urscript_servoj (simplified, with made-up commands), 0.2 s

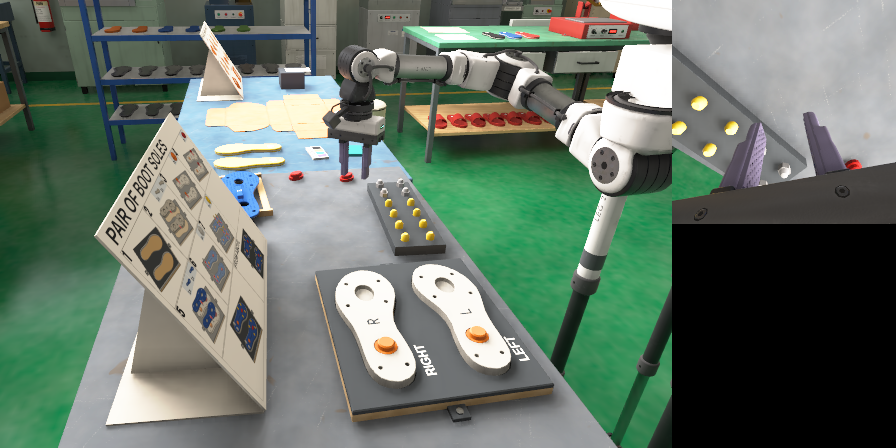R joints 86 100 -82 100 -78 96 -40, 652 -291 94, 0 0 -100, 82 -57 -1, 37. Torso joints 575. Base. Camera 875 689 510, -16 -86 -48, -98 18 2
servoj([1.5046, 1.7518, -1.4372, 1.7405, -1.3634, 1.6713, -0.7021])
rq_move(168)
set_torso([0.575])
set_base([0.000, 0.000, 0.0000])

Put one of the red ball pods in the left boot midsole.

servoj([1.5374, 1.7466, -1.4529, 1.6199, -1.3830, 1.6801, -0.7789])
